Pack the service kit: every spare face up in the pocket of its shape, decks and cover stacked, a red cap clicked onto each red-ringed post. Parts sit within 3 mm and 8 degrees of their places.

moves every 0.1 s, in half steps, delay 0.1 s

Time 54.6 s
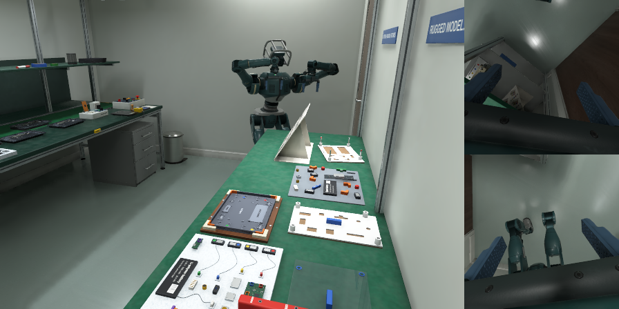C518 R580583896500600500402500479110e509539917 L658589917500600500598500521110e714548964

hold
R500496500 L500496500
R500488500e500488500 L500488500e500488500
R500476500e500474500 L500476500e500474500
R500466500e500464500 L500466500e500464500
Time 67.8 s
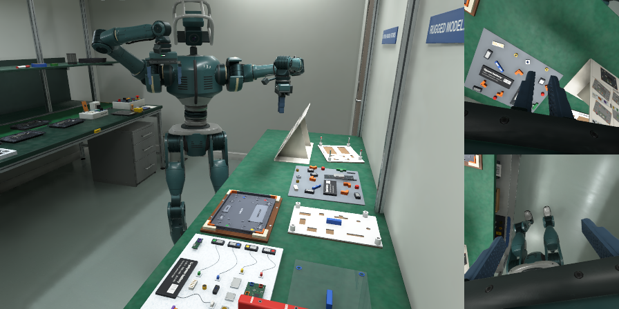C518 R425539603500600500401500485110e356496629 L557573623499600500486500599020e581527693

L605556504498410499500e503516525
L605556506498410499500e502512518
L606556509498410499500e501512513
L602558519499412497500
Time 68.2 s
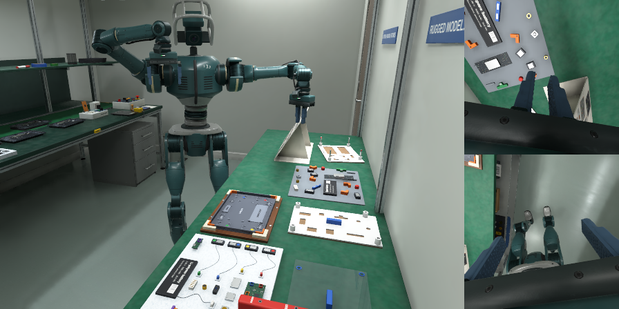C518 R425539603500600500401500485110e356496629 L580586624499600500425499567020e582531699

L600556526499412497500
L593554536498418499500
L588552545498424499500
L581550555498430499500
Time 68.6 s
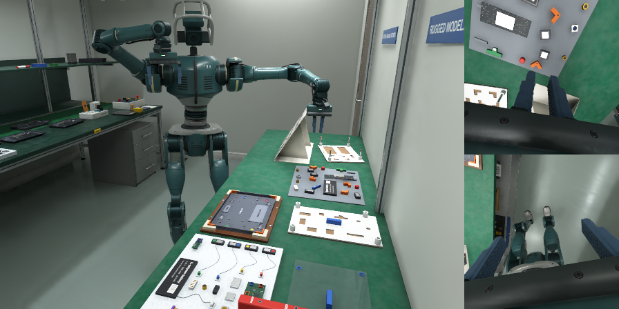C518 R425539603500600500401500485110e356496629 L602599630499600500400499507020e582534701

L572546561498436499500
L567544570498442499500
L560540572501448498500
L553538577501454498500
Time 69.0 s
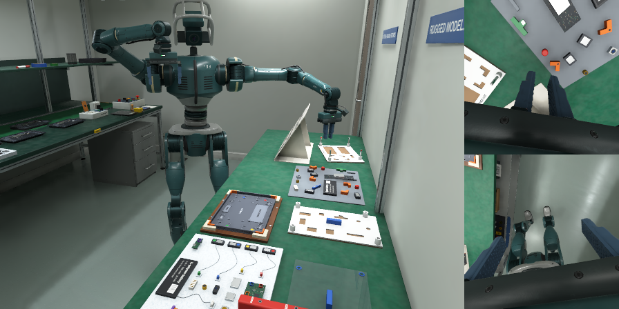C518 R425539603500600500401500485110e356496629 L618610644499600500410499457020e582537707

L545534582500460500500
L538530584498464499500
L535528582499468497500
L528528571500476500500
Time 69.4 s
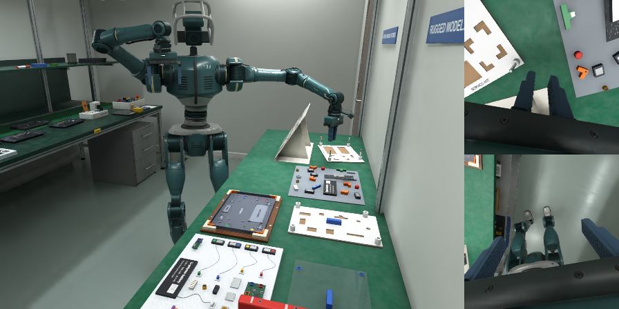C518 R425539603500600500401500485110e356496629 L628618662500600500428500431020e581540715

L522528557500482500500
L513528535500488500500
L506526516
L502514504
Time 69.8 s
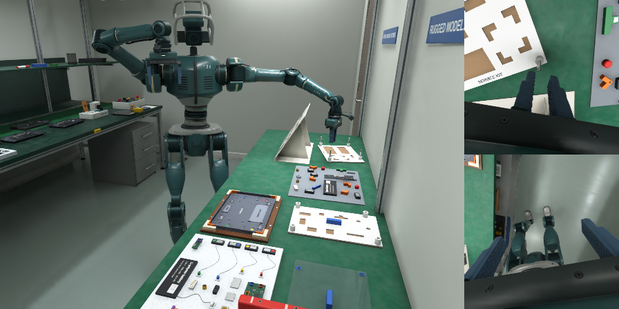C518 R425539604500600500401500485110e356496629 L633624675500600500439499421020e580541719

L500504500
hold
hold
L496504502500498500500
L492510505501498503500
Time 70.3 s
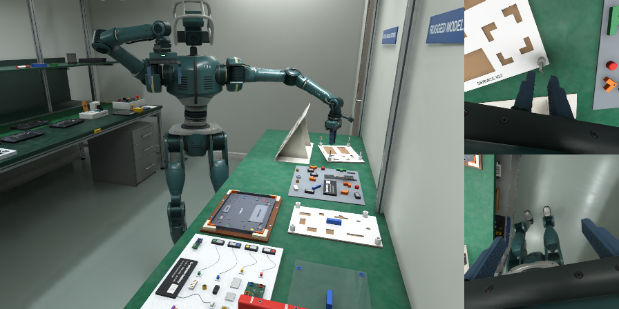C518 R425539604500600500401500485110e356496629 L634626675500600500439500420020e580541718

L494518506
L497522501
L500524500
L500526500
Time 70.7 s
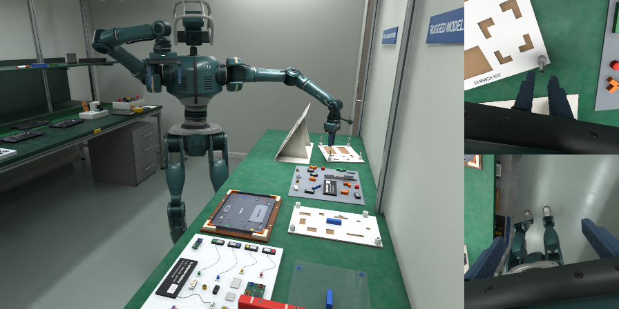C518 R425539604500600500401500485110e356496629 L632629676499600500440499420020e581541717

L500526500
L500526500
L500524500
L499524502
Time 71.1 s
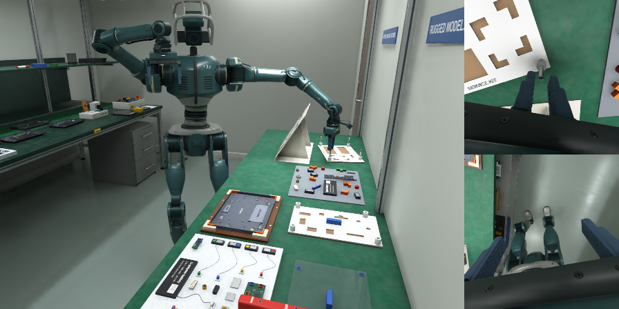C518 R425539603500600500401500485110e356496629 L632635676499600500440499420020e581540713

L497526501
L500526500
L500524500
Re501500498 L500524500e501512484
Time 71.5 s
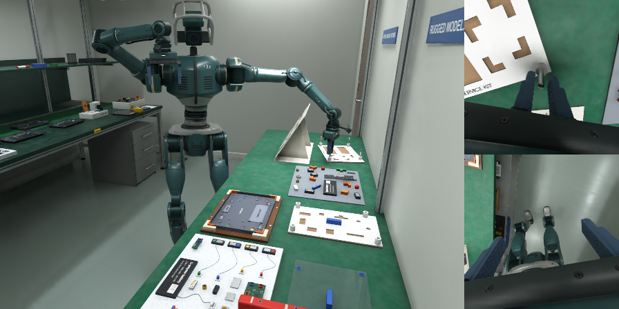C518 R425539604500600500401500485110e356496629 L632640676499600500440499420020e582541708

L499518502
L499514502
L501506498
L500502500499500502500
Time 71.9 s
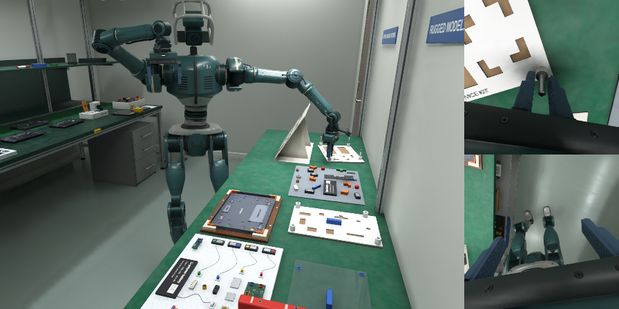C518 R425539604500600500401500485110e356496629 L633644676499600500440499420020e582543705

hold
L500500500500500500480
hold
L500502500
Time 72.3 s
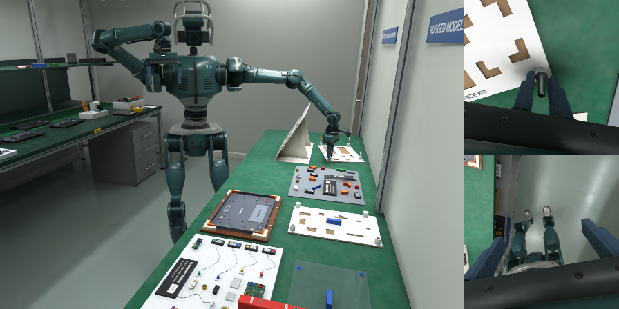C518 R425539604500600500401500485110e356496629 L633644676499600499440499420018e582543704

hold
hold
hold
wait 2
L498488499
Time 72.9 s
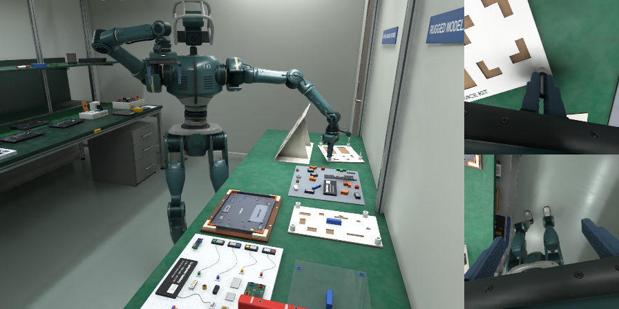C518 R425539604500600500401500485110e356496629 L633644676499600500440499420008e582543704

L498472499
L500458496
L498450489
L485458464502504497500
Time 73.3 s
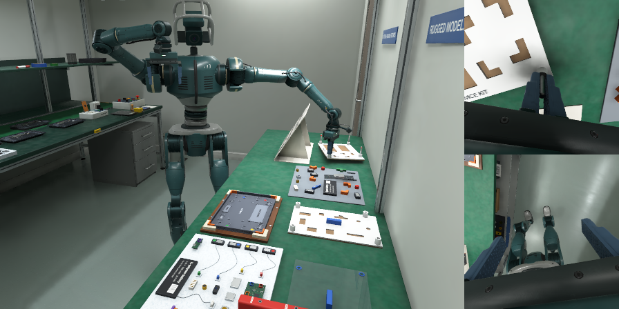C518 R426539604500600500401500485110e356496629 L632638675498600498440497420008e582541709

L475470443502506497500
L467478426502506497500
L465480425504506498500
L465482422504506498500
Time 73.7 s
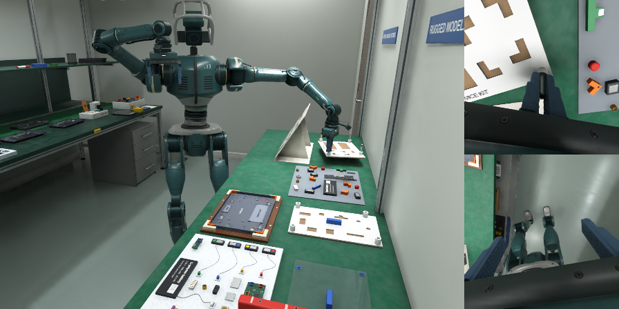C518 R426539603500600500401500485110e356496629 L626632662498600498437498422008e582540710

L465482422502506497500
L463486421502506497500
L465488422505506496500
L466490421503506495500
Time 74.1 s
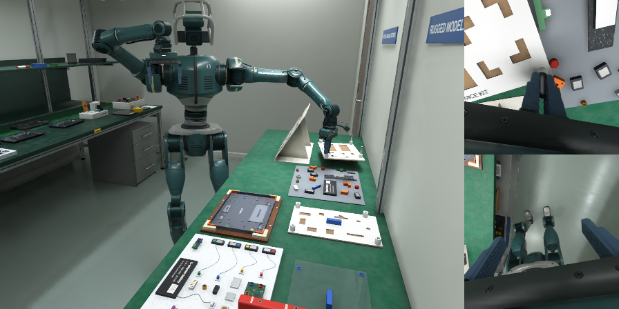C518 R426539604500600500401500485110e356496629 L618629645498600499434498425008e582540702

L465494418502506497500
L467496419504506498500
L466498421505506496500
L463498421503506495500
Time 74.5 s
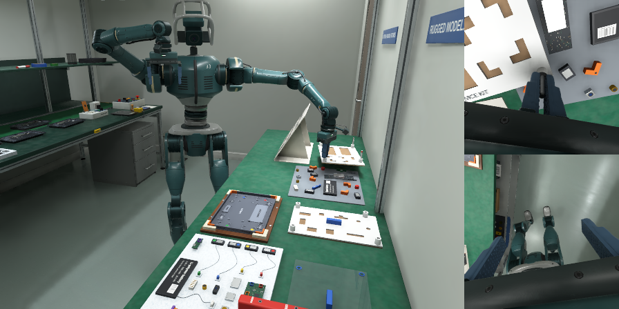C518 R426539603500600500401500485110e356496629 L611628627498600500431498428008e581542689

L462496423502506497500
L459496423502506497500
L452498426
L445498431503504495500
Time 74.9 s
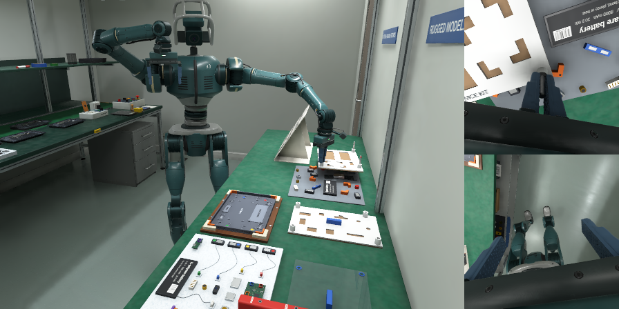C518 R426539603500600500401500485110e356496629 L602628609498600500428498431008e577544675

L443496437503506495500
L437496443
L431496448502502497500e474496459
L427496455502502497500e475492465
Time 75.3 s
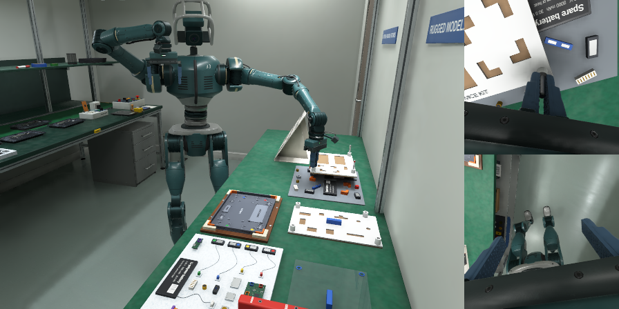C518 R426539603500600500401500485110e356496629 L589628595499600500426499433008e571546663

L422496459502504497500e476494468
L422496466e478494471
L419496471e479494474
L414498478e479494477
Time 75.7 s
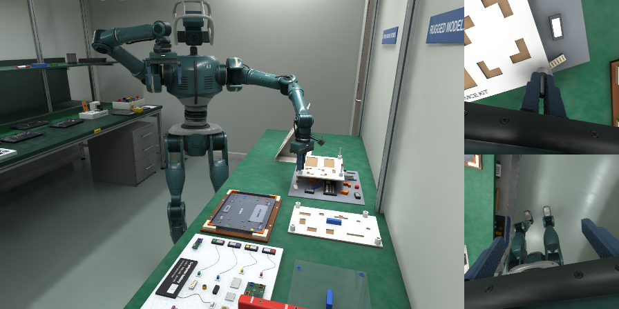C518 R425539603500600500401500485110e356496629 L572628586499600499425499434008e566545656

L412498481e477490476
L415498488502502497500e479490477
L414498492e480492480
L413500498e478492479
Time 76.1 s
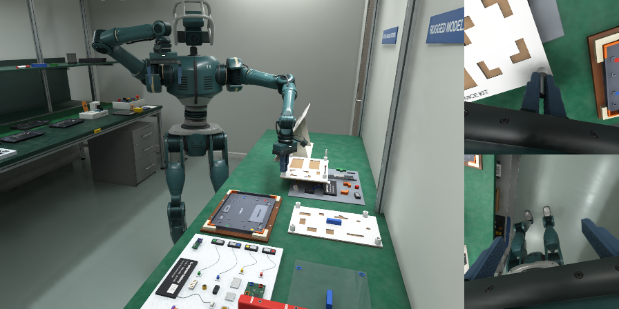C518 R426539603500600500401500485110e356496629 L553628582499600499424499435008e563544651

L411500505e478492479
L414498508e478494479
L411500512e477494480
L412500514e475494479
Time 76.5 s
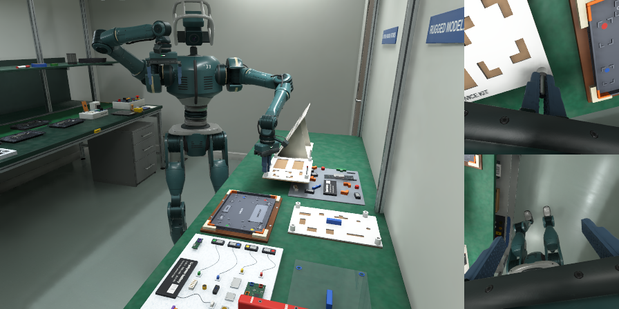C518 R426539603500600500401500485110e356496629 L533629583499600499424499435008e559543647

L415500517e474494478
L417500518e470494476
L423502517e471494479
L431510515e470500480
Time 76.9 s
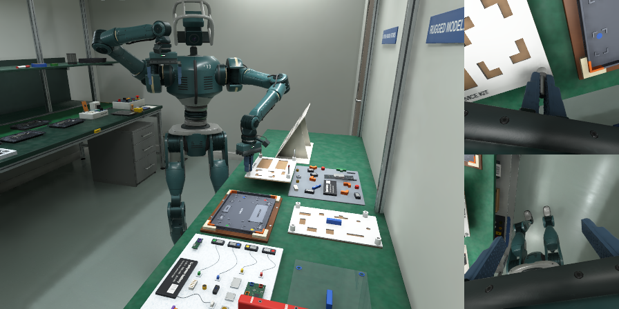C518 R425539603500600500401500485110e356496629 L514630586499600499424499435008e554543642

L444518514e468506479
L461526508e474512485
L481530504e483516494
L493526503e488512497
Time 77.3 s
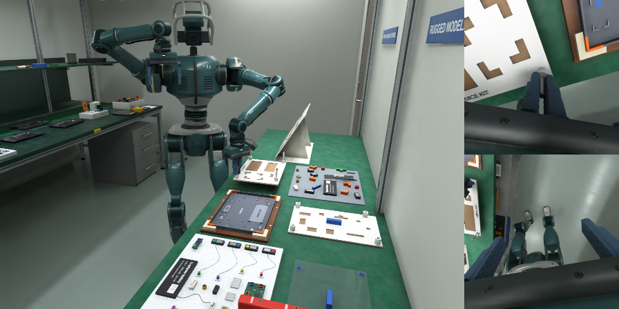C518 R425539603500600500401500485110e356496629 L504635588499600499424499435008e548545638

L499520502505500496500e489506495
L501516503e491504496
L502514501e493506500
L502516501e491506499
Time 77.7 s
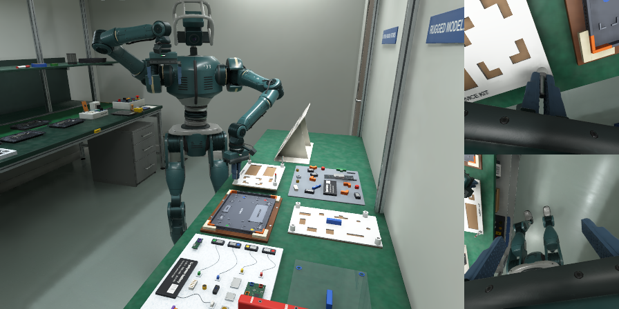C518 R425539603500600500401500485110e356496629 L503640588499600499424499435008e546548637

L499516502e491506496
L501514503e491506496
L500510500e496502502
L500506500
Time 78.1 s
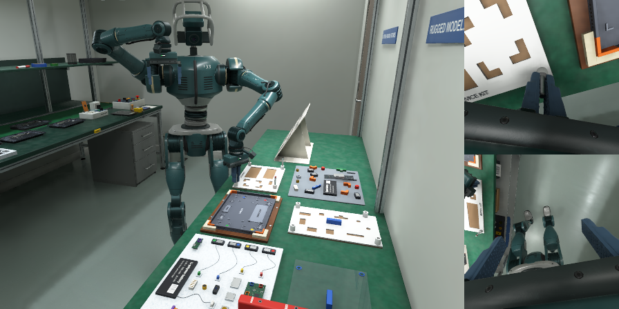C518 R425539603500600500401500485110e356496629 L503644588500600500424500435008e544551637

hold
hold
hold
L502504501498500503512
hold
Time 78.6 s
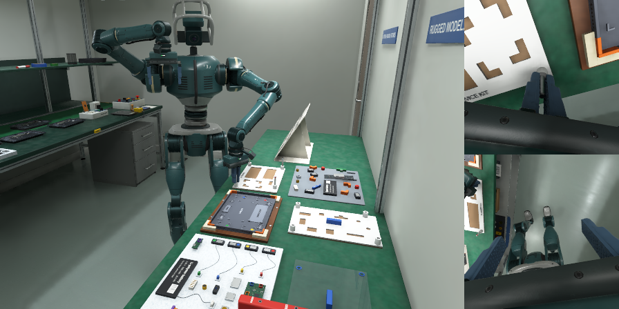C518 R425539603500600500401500485110e356496629 L503644588500600500424500435008e543551637

hold
hold
L500490500
L500472500
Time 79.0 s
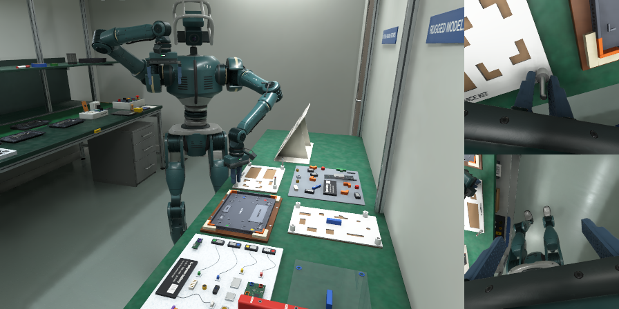C518 R425539603500600500401500485110e356496629 L503645588499600500424499435020e544551637

L500454500e510464499
L502444501e513460501
L524452511500496500500
L560474529500490500500
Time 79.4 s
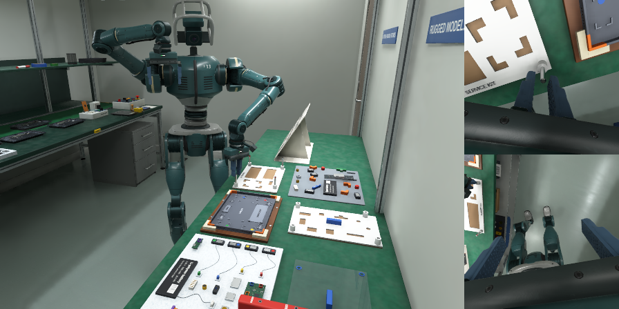C518 R425539603500600500401500485110e356496629 L504634588499600499424499435020e547545637

L589490543500486500500
L604496553500484500500
L610496555500482500500
L613496557501480498500
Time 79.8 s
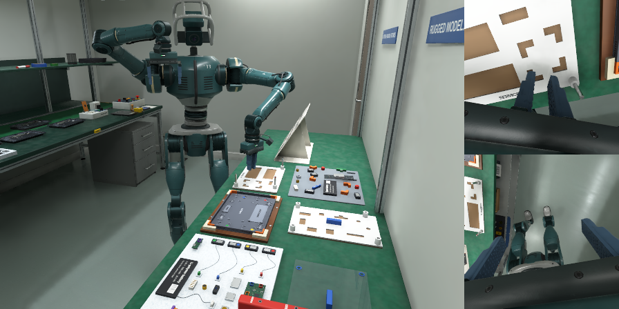C518 R425539603500600500401500485110e356496629 L524632599499600499432498426020e561541649

L615496558503480499500e559486586
L613496557502480501500e550486585
L612496556500480500500
L612498558501478498500
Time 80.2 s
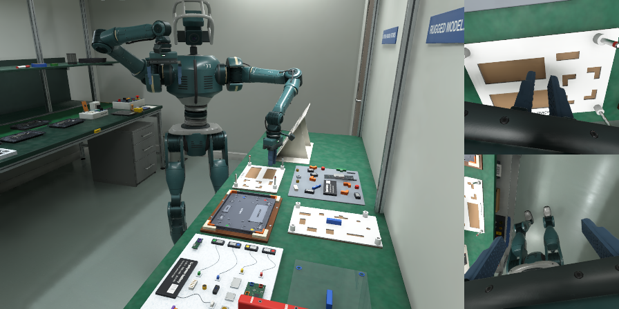C518 R425539604500600500401500485110e356496629 L548631612499600499445498417020e574538668

L612496556501478498500
L613496557501478498500
L613496557501480498500
L613498557500482500500
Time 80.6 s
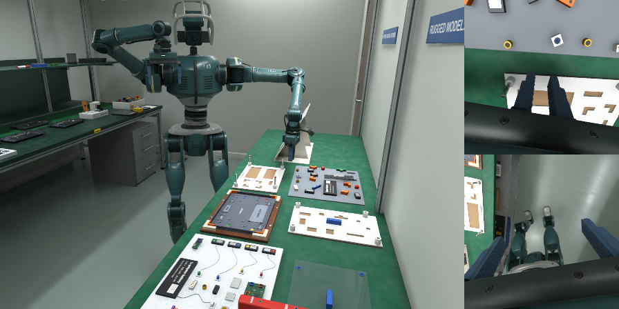C518 R425539604500600500401500485110e356496629 L573630625499600499459499409020e581539687

L613498557500484500500
L612498558501484498500
L607498555501486498500
L601498551501488498500
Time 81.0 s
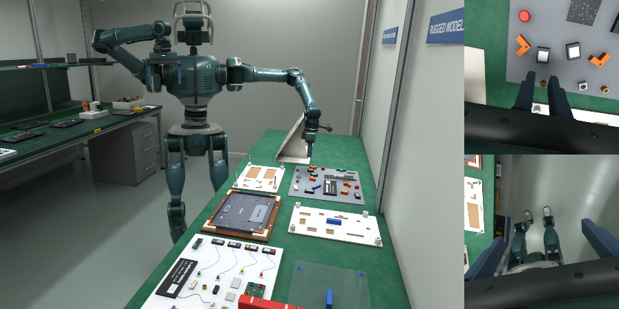C518 R425539604500600500401500485110e356496629 L597630638499600499471499404020e582539701

L591496547500490500500
L573498538500492500500
L557498530501494498500
L539500518
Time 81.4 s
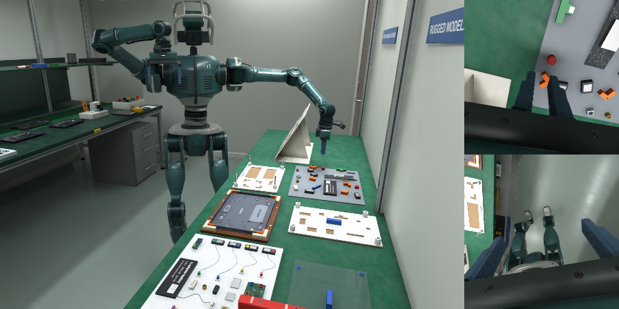C518 R425539604500600500401500485110e356496629 L616629647499600499478498403020e582539705

L522500510500498500500
hold
L502500501
hold
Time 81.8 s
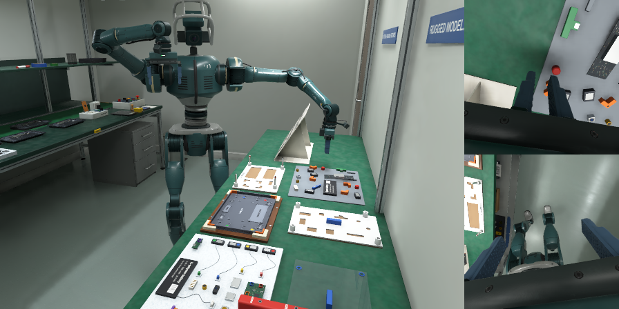C518 R425539603500600500401500485110e356496629 L620629649499600499479499402020e582540704

hold
B504498498
B514492491
B528485483
B538479477
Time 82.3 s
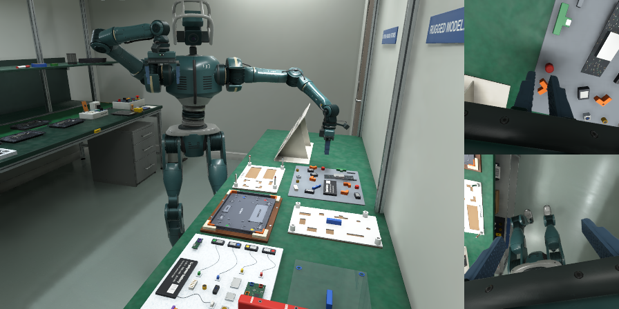C518 R423539601500600500401500487110e354496628 L618629643499600498477498403020e581540700

B541477476
B538479478
B528485484
L502500504500500500500 B513492492
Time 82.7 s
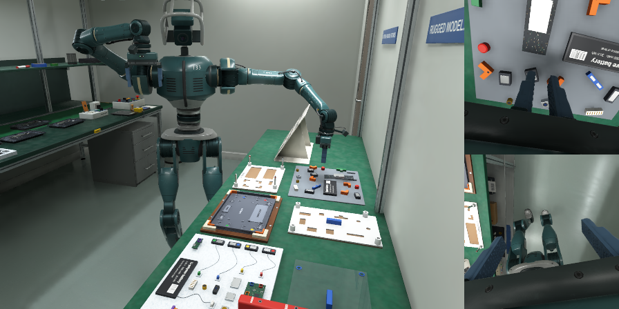C518 R407539583500600501400500494110e342496616 L605629612499600499470499404020e573540672

B509496495
B518494490
B534490481
B544486476
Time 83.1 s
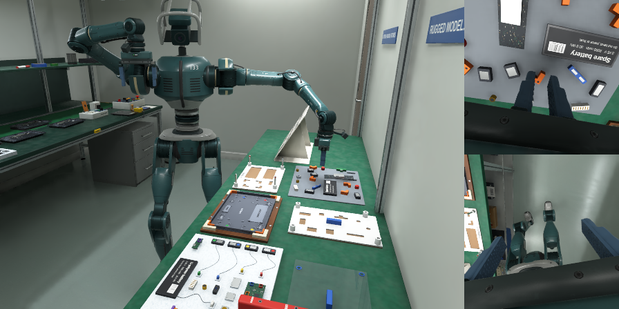C518 R403538578500600500400500497110e337496611 L601629601499600499468498405020e570540661

B546485476
B538487480
B524492487
hold
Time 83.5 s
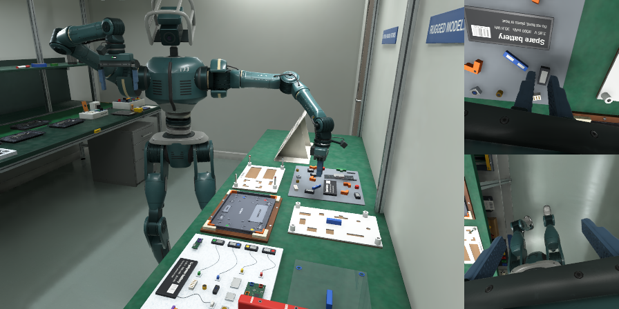C518 R390539560500600501400500503110e328496600 L589629570499600500461499408020e563540633

hold
hold
hold
hold
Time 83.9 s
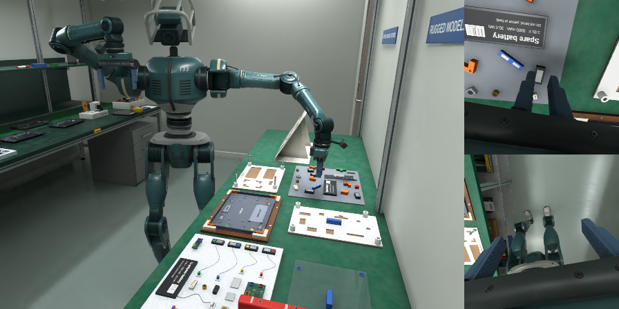C518 R390539561500600500400500504110e326496599 L589629570499600499461499408020e562540630

hold
hold
hold
hold
